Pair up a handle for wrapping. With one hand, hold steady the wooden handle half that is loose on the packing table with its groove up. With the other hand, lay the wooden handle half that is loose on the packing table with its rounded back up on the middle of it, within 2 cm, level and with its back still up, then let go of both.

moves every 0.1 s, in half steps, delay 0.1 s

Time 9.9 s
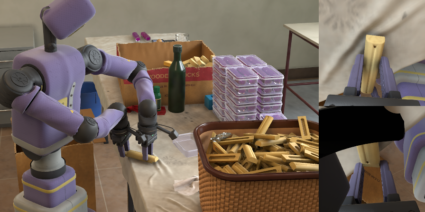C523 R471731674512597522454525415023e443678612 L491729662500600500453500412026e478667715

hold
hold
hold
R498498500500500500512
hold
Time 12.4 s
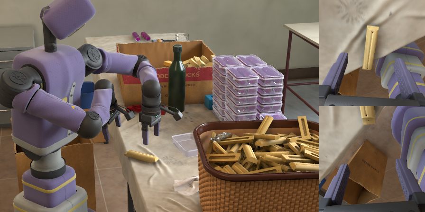C523 R460710673512597522454525415068e447672608 L494711660500600501453501412068e481661714

done
